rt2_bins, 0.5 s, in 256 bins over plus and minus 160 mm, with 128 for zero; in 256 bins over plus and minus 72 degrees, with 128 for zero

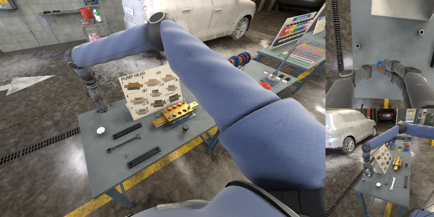R 817 218 75, 1 0 -100, -96 -28 -1, 15, tips 0 -19 176, 15 17 178, -15 20 178. Base. Head -15 46. Camera 136 -22 695, 67 -18 -73, -26 -97 0

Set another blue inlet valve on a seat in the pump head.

0 83 88 164 127 129 134 254 128 130 127 128 126 127 128 127 127 128 128 128 128 128
